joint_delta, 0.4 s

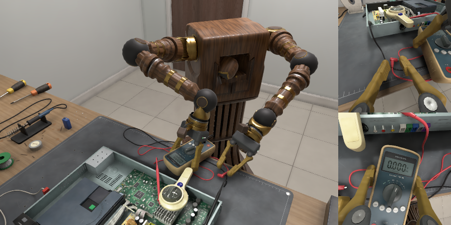R joints -61 137 -128 96 86 80 114, 531 -342 25, 18 -37 -91, -91 -42 -1, 88. L joints 96 -7 63 58 118 8 5, 601 -224 23, 41 -78 -47, -81 -55 21, 24. Torso joints 212. Camera 1121 -504 644, -80 16 -58, 22 97 -3

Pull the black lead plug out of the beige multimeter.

R493501495503491492508491 L574527486567502519542500
